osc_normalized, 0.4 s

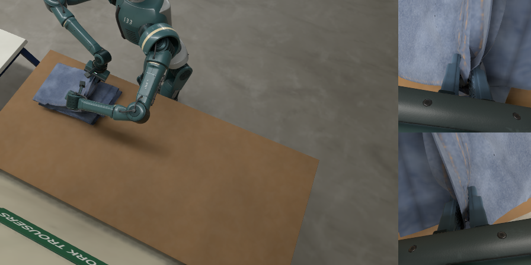R 417 22 132, 57 -18 -80, 51 -69 51, 12. L 509 91 131, 2 -59 -81, -50 69 -52, 13. Base. Camera 263 881 1181, -17 -27 -95, -85 53 0

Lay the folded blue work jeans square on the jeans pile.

[-0.025, 0.064, -0.117, 0.000, 0.000, 0.000, 0.89, -0.023, 0.058, -0.121, 0.000, 0.000, 0.000, 0.88, 0.000, 0.000, 0.000]
